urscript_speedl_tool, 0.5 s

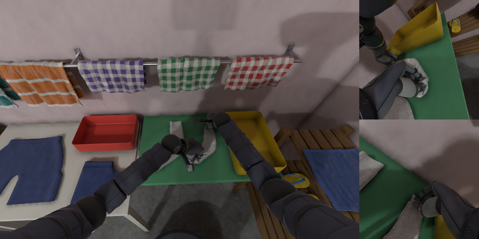R 159 699 524, 0 100 1, 4 -1 100, 0, tips 15 46 121, 20 58 125, 4 54 123, -12 52 122, -28 54 109. L 69 699 350, 1 100 0, -86 1 -52, 0, tips 17 -45 121, 23 -57 125, 5 -54 124, -12 -53 122, -28 -54 109. Base. Head 0 50. Camera 1534, 0 77 64, 100 0 0

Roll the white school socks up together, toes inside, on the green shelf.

speedl(in_tool([0.000, 0.000, -0.001, 0.00, 0.00, 0.00]), a=5) # right
rq_move(255) # right
set_thumb([0.000, 0.002, -0.001]) # right
set_index([-0.001, -0.002, 0.000]) # right
set_middle([-0.001, -0.002, 0.000]) # right
set_ring([0.000, 0.000, 0.000]) # right
set_little([0.000, -0.002, 0.000]) # right
speedl(in_tool([0.000, 0.000, -0.001, 0.00, 0.00, 0.00]), a=5) # left
rq_move(255) # left
set_thumb([0.000, -0.002, -0.001]) # left
set_index([-0.002, 0.002, -0.001]) # left
set_middle([0.000, 0.003, -0.001]) # left
set_ring([0.000, 0.003, 0.000]) # left
set_little([0.000, 0.003, 0.000]) # left
set_base([0.000, 0.000, 0.000])
set_head([0.00, 0.00])
